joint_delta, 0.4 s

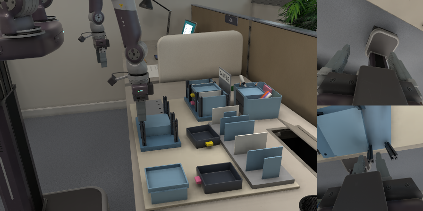R joints 18 51 32 87 1 10 -17, 409 -302 114, 0 0 -100, -4 -100 0, 28. L joints 19 28 43 115 -1 -5 -9, 290 268 176, -1 0 -100, 17 -99 0, 94. Torso joints 840. Base. Camera 313 -1225 534, 16 91 -39, 98 -19 -5

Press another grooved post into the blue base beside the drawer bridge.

R399432504555486508615500 L500501500499501501499500
